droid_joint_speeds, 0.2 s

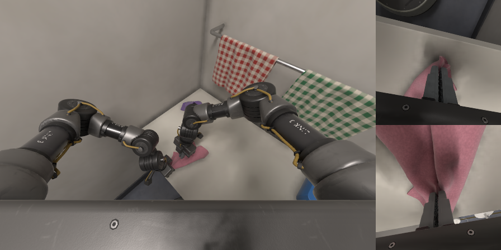R joints 73 -1 -116 81 -53 -2 38, 402 34 47, -18 18 -97, -72 -69 0, 3. L joints 65 20 -116 117 -55 -47 130, 340 98 47, 18 -19 -97, 72 70 0, 3. Torso joints 855. Base. Head 0 56. Camera 121 0 759, 56 0 -83, 0 -100 0

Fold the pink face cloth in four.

[-0.01, 0.00, 0.00, -0.01, 0.00, 0.00, 0.00, 0.99, 0.00, 0.01, 0.00, 0.00, 0.01, 0.00, -0.01, 0.99, 0.000, 0.000, 0.000, 0.00, 0.00, 0.00]
